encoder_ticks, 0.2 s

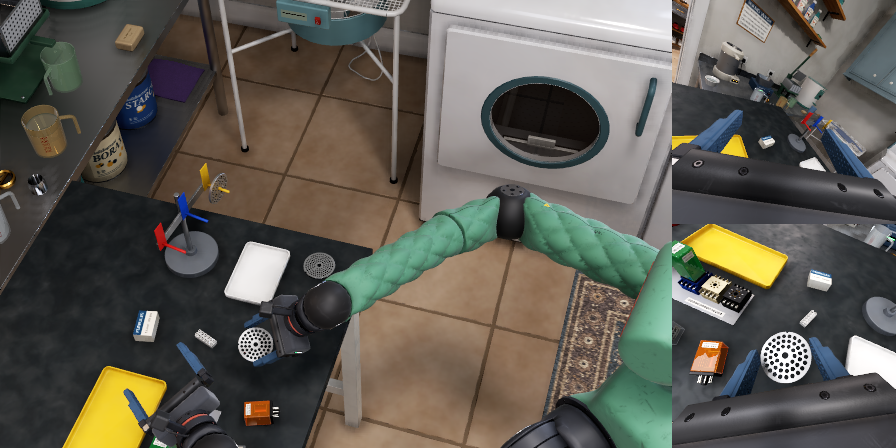R joints 76 -8 -78 95 -136 73 22, 632 482 91, 42 57 -70, 91 -29 31, 69. L joints 6 39 50 128 -120 69 15, 573 691 267, 100 3 -7, 5 -94 33, 110. Torso joints 496. Camera -304 826 1711, 53 -31 -79, -54 -84 -4
2913,1952,1160,3127,498,2876,2296,69,2119,2488,2618,3504,682,2837,2214,110,496

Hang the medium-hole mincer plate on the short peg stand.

2973,1969,1134,3120,536,2825,2116,59,2119,2488,2618,3504,682,2837,2214,110,496
